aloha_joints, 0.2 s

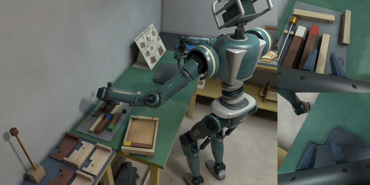R joints 67 10 -72 83 -104 103 -102, 428 8 141, -19 3 -98, 14 99 0, 40. L joints 7 57 19 54 -94 91 -94, 384 594 75, 37 -49 -79, -81 -59 -1, 35. Torso joints 422. Base. Camera -663 980 989, 70 -38 -60, -50 -87 -3
[0.115, 0.991, 0.339, 0.935, -1.637, 1.596, -1.636, 0.31, 1.161, 0.176, -1.249, 1.456, -1.819, 1.793, -1.785, 0.37, 0.422, 0.000, 0.000, 0.000]

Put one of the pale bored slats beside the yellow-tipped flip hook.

[0.133, 0.966, 0.307, 0.906, -1.649, 1.564, -1.659, 0.31, 1.161, 0.176, -1.249, 1.456, -1.818, 1.793, -1.785, 0.37, 0.422, 0.000, 0.000, 0.000]
